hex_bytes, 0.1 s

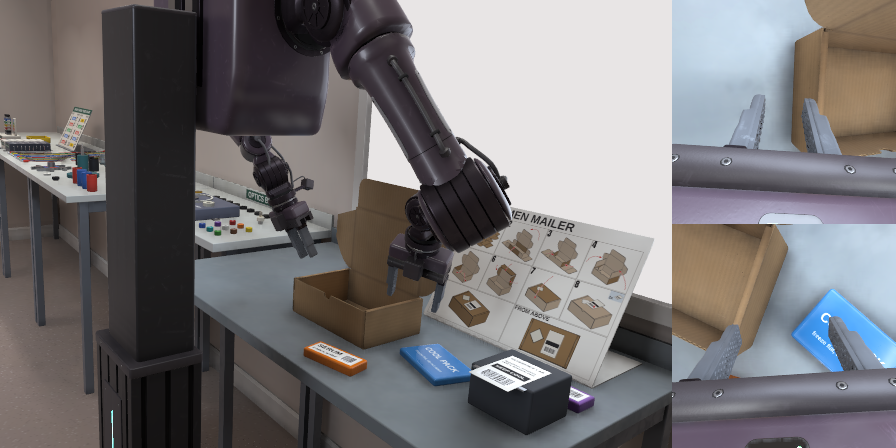R 173 386 1124, -1 92 39, 90 18 -40, 82. L -48 387 1411, 45 89 -3, 55 -30 -78, 34. Base. Camera 505, 1 22 98, 100 -6 0

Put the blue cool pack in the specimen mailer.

7C085A8068117C671A25B800800800800800800AFF800800800
